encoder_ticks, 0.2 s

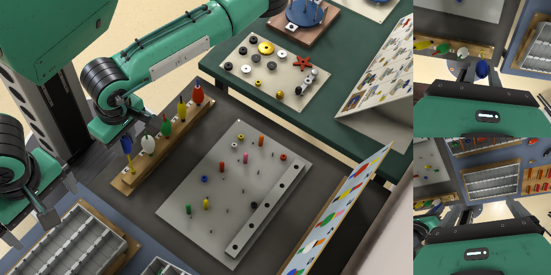R joints 113 69 -89 119 -71 106 -127, 452 -344 1063, 0 0 -100, 0 -100 0, 110. L joints 94 2 -91 109 94 -88 107, 386 -115 912, 0 0 -100, 0 -100 0, 28. Torso joints 542. Base. Camera 858 -423 1797, -33 41 -85, 79 61 -2
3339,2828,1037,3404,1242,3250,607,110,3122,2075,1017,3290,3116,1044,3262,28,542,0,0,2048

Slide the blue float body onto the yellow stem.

3339,2828,1037,3404,1241,3250,607,110,3109,2074,1004,3290,3100,1053,3263,0,541,0,0,2048
